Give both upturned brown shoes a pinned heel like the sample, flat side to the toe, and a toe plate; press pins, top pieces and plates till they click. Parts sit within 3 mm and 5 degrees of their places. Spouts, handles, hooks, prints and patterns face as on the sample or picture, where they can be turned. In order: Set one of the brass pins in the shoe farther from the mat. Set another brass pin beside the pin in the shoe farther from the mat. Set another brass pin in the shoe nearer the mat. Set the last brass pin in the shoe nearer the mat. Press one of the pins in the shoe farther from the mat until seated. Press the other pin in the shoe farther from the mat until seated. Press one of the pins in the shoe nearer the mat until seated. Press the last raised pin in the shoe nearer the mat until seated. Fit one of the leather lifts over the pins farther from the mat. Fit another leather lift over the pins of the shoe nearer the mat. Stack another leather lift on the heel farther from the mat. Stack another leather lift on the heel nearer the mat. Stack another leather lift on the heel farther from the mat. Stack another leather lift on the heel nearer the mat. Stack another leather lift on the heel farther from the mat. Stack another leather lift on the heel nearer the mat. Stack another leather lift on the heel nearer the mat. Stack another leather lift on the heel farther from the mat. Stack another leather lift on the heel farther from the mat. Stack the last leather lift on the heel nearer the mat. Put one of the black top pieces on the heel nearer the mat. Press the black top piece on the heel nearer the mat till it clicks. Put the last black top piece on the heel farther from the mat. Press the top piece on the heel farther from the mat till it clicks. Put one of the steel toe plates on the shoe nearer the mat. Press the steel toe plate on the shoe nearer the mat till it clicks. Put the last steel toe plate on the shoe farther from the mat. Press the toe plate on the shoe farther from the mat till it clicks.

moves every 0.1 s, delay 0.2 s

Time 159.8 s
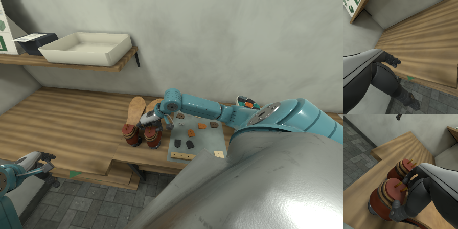C549 R478620326500600498401500513034t514515609i515581613m506545563e572589320 L397610278500600500567500426096t515512623i521394624m504394625e430606205 E458549

Rt501499502m500500506
R500499500m500499505
R500498500m500499504
R500496500
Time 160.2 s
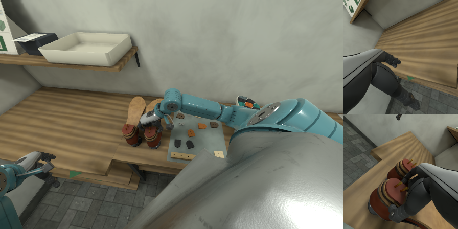C549 R478620326500600498401500513042t515508618i515585619m506545570e572589320 L397610278500600500567500426096t515512623i521394624m504394625e430606205 E458549

R500495500
R500488500m500500501
R500478500
R509473503
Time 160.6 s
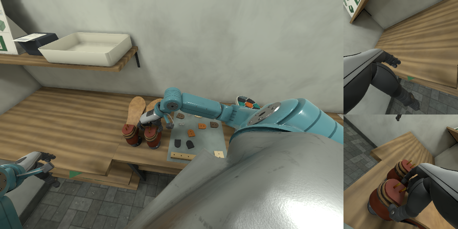C549 R478619326500600498401500513042t515508618i515585619m506544574e572588321 L397610278500600500567500426096t515512623i521394624m504394625e430606205 E458549

R526475507500501500500
R542484511500502500500
R550496515500504500500e556464491
R549506519500505500500
